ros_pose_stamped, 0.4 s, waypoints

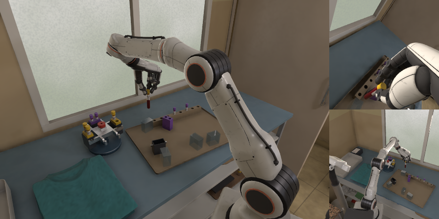R 666 -320 241, -3 -6 -100, -27 -96 7, 9, tips 21 50 176, 34 79 178, 9 82 177, -15 61 79, -31 60 72. Base. Camera 121 467 709, 42 -74 -52, -87 -50 1
pose: {position: {x: 0.6656, y: -0.3197, z: 0.2413}, orientation: {x: 0.990, y: -0.136, z: -0.009, w: 0.034}}
gripper: {position: 0.0086}
thumb: {thumb_x: 0.0206, thumb_y: 0.0505, thumb_z: 0.1764}
index: {index_x: 0.0340, index_y: 0.0792, index_z: 0.1783}
middle: {middle_x: 0.0089, middle_y: 0.0817, middle_z: 0.1773}
ring: {ring_x: -0.0147, ring_y: 0.0609, ring_z: 0.0793}
little: {little_x: -0.0314, little_y: 0.0597, little_z: 0.0722}
base: {forward: 0.0000, left: 0.0000, turn_left: 0.000}

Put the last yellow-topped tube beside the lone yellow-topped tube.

pose: {position: {x: 0.7406, y: -0.1772, z: 0.2423}, orientation: {x: 0.990, y: -0.140, z: -0.009, w: 0.029}}
gripper: {position: 0.0000}
thumb: {thumb_x: 0.0228, thumb_y: 0.0618, thumb_z: 0.1733}
index: {index_x: 0.0322, index_y: 0.0715, index_z: 0.1756}
middle: {middle_x: 0.0088, middle_y: 0.0781, middle_z: 0.1757}
ring: {ring_x: -0.0151, ring_y: 0.0614, ring_z: 0.0789}
little: {little_x: -0.0307, little_y: 0.0596, little_z: 0.0721}
base: {forward: 0.0001, left: 0.0000, turn_left: 0.000}
